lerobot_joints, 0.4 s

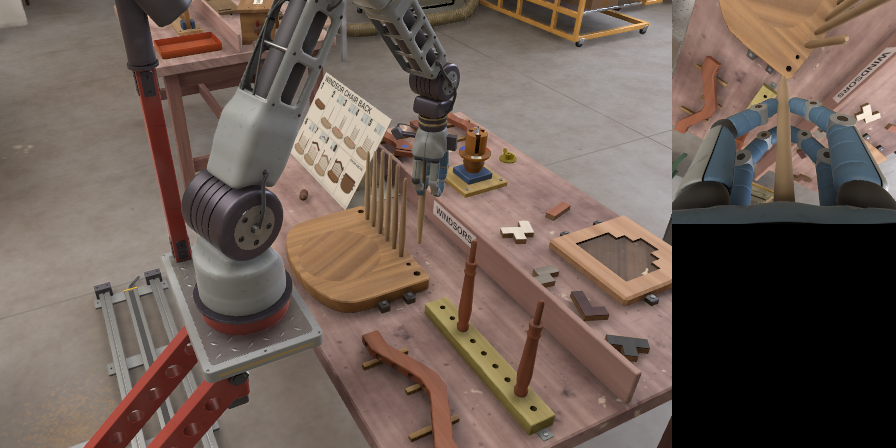R joints -17 27 115 -3 38 -20, 656 139 302, 2 -3 -100, 77 64 0, 8, tips 18 -12 146, 18 12 146, -18 5 145, -18 -5 145. Torso joints 564. Base. Camera -4 -823 1012, 34 75 -57, 91 -42 -2
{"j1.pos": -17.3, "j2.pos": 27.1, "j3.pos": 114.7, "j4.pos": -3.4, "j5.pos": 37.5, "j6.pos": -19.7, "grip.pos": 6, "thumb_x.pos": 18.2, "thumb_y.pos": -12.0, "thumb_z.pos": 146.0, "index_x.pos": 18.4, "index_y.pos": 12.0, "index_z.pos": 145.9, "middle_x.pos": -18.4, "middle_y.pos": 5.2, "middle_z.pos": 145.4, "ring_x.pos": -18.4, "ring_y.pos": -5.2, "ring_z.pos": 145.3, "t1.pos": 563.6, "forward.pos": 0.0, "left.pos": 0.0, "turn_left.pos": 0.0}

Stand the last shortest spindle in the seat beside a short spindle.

{"j1.pos": -22.3, "j2.pos": 33.9, "j3.pos": 110.8, "j4.pos": -3.2, "j5.pos": 34.7, "j6.pos": -14.7, "grip.pos": 0, "thumb_x.pos": 18.2, "thumb_y.pos": 2.9, "thumb_z.pos": 138.8, "index_x.pos": 18.4, "index_y.pos": -9.8, "index_z.pos": 135.2, "middle_x.pos": -18.4, "middle_y.pos": -14.7, "middle_z.pos": 134.3, "ring_x.pos": -18.4, "ring_y.pos": 14.6, "ring_z.pos": 134.3, "t1.pos": 563.5, "forward.pos": 0.0, "left.pos": -0.1, "turn_left.pos": 0.0}
